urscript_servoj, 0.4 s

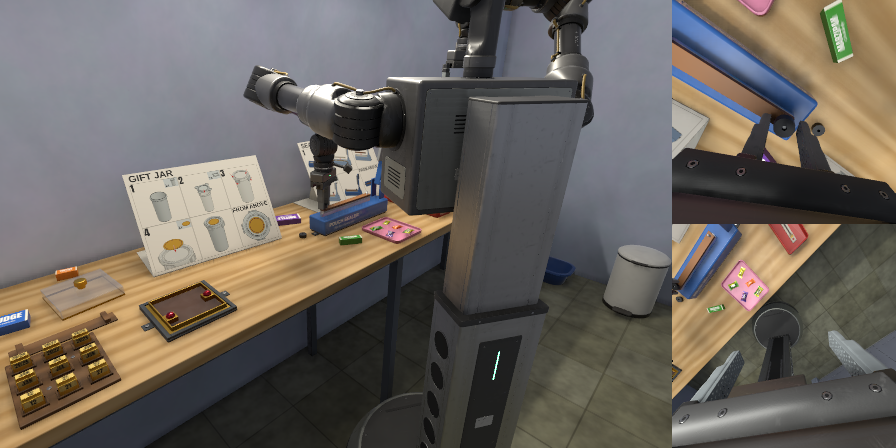R joints 142 26 -90 122 -83 52 -171, 353 -157 477, 0 0 -100, 0 -100 0, 110. L joints 100 29 -121 104 -63 3 35, 511 237 105, 0 0 -100, -79 62 0, 34. Torso joints 783. Base. Camera -726 507 563, 89 -23 -39, -24 -97 1
servoj([2.4818, 0.4602, -1.5740, 2.1277, -1.4417, 0.9018, -2.9827]) # right
rq_move(0) # right
servoj([1.7525, 0.5126, -2.1094, 1.8114, -1.0997, 0.0478, 0.6046]) # left
rq_move(175) # left
set_torso([0.783])
set_base([0.000, 0.000, 0.0000])

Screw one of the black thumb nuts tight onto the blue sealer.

servoj([2.4891, 0.4587, -1.5755, 2.1182, -1.4482, 0.9092, -2.9941]) # right
servoj([1.7087, 0.5348, -2.0188, 1.8034, -1.1789, 0.0277, 1.5380]) # left
set_torso([0.779])
set_base([0.000, 0.000, 0.0002])
